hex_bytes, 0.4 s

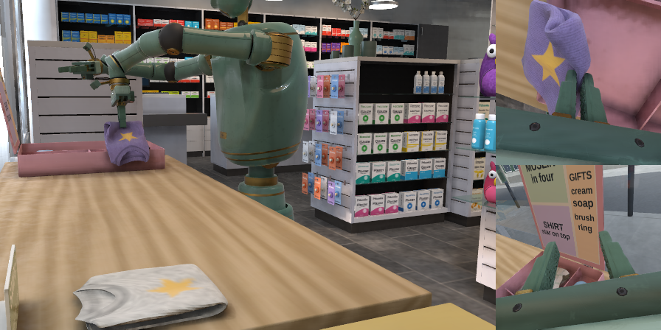R -690 -70 1917, -50 12 -86, -86 -1 51, 50. L -421 120 1665, 10 97 -22, -39 24 89, 7. Base. Camera 267, 0 15 99, 100 -1 0

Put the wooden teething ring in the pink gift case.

8008008008008008008CA7F88EA8767708047FFF06800800800
